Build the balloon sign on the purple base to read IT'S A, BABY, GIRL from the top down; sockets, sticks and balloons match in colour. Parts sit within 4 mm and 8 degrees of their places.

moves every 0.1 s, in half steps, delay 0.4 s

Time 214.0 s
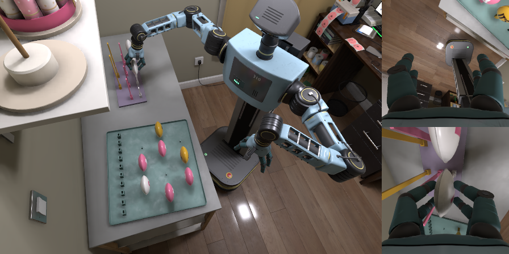C558 R428744503475597493593526527028t519477630i519522630m481523631r481477631e510689540 L570708348500600500429500570112t519566631i519434631m481434631r481566631e639680328

R502508500t500503499i500494499m500493498r500506498
Rt500501500i500499500m500499500r500501500
Rt500499500i500501500m500501500r500499500
Rt500497500i500503500m500503500r500497500
R504498501t500492500i500507500m500507500r500493500
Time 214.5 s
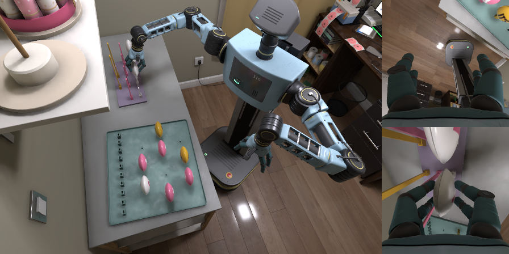C558 R428747503475597493593526527031t519476631i519524631m481524631r481476631e510690540 L570708348500600500429500570112t519566631i519434631m481434631r481566631e639680328

Rt499491500i500508500m500508500r500492500
Rt499494500i500506500m500505500r500495500
Rt499498500
Ri500501500
Rt500501500
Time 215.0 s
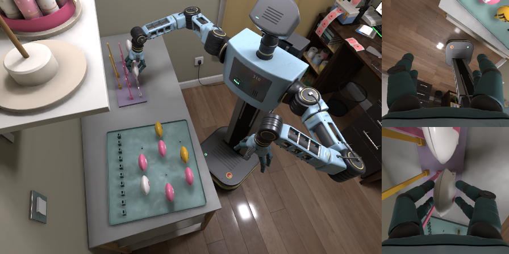C558 R428748503475597493593526527039t519472631i519527631m481528631r481472631e510690540 L570708348500600500429500570112t519566631i519434631m481434631r481566631e639680328

hold
hold
hold
hold
hold
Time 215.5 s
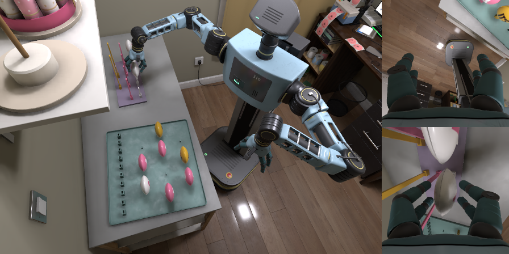C558 R428748503475597493593526527050t518467631i519533631m481533631r481467631e510690540 L570708348500600500429500570112t519566631i519434631m481434631r481566631e639680328

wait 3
Rt500505500i500495500m500495500r500505500
R500498500
Rt500505500i500495500m500495500r500505500
Rt500505500i500495500m500494500r500506500
Rt500505500i500495500m500494500r500506500
Rt500505500i500495500m500494500r500506500
Rt500501500i500498500m500497499r500502499
Rt500503499i500493498m500492498r500507498
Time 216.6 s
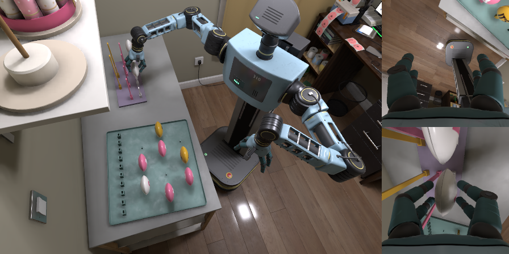C558 R428748503475597493593526527041t518472631i519529631m481529631r481471631e510690540 L570708348500600500429500570112t519566631i519434631m481434631r481566631e639680328

Rt500507498i500488496m500487496r500512496
Rt500508498i500486496m500486496r500514496
Rt500508498r500514496
Ri500489497
hold
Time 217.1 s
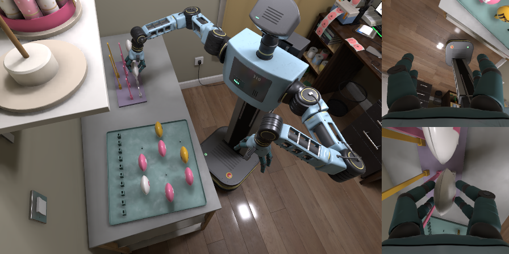C558 R428748503475597493593526527035t518475631i519526631m481526631r481474631e510690540 L570708348500600500429500570112t519566631i519434631m481434631r481566631e639680328

hold
R500500498
R498500499
R498500499
Rt500505499i500492498m500491498r500509498
